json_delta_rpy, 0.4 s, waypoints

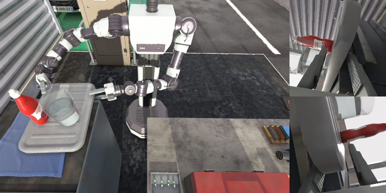R 436 -600 1103, 89 46 -2, 2 0 100, 46. L 431 -349 1102, 28 -96 -1, -2 0 -100, 46. Camera 932 -44 1753, -61 1 -79, -1 100 1

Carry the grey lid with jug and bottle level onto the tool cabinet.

{"right": {"position": {"x": -80.1, "y": -2.2, "z": 1.1}, "rotation": {"roll": -0.3, "pitch": -0.3, "yaw": -5.0}}, "left": {"position": {"x": -11.5, "y": 51.4, "z": 1.3}, "rotation": {"roll": 0.0, "pitch": 0.0, "yaw": 1.0}}}
